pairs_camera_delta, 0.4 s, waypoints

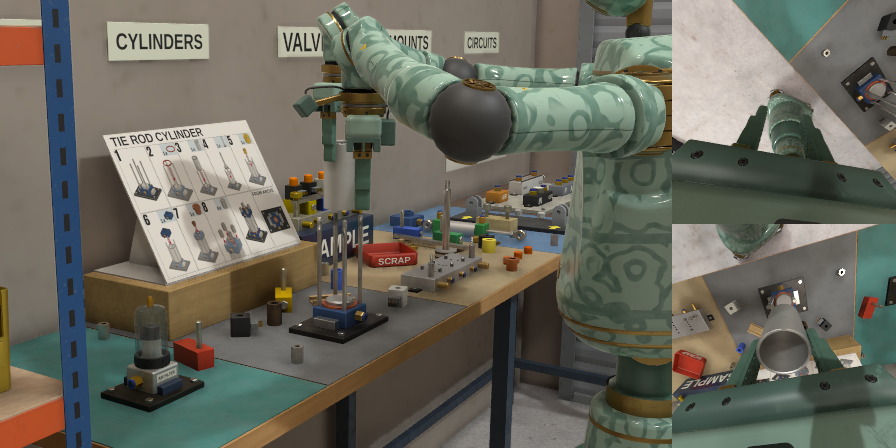R 8 -124 1588, -1 98 19, -54 16 -82, 58. L 38 -37 1305, -1 98 20, 1 -20 98, 44. Base. Camera 506, 0 -98 -20

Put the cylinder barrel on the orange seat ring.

R: position x=-1 y=+107 z=+21 rotation rx=+0.5 ry=+0.1 rz=+0.0 grip=-10 | L: position x=+0 y=+0 z=+0 | base forward=+0 left=+0 turn_left=+0.0
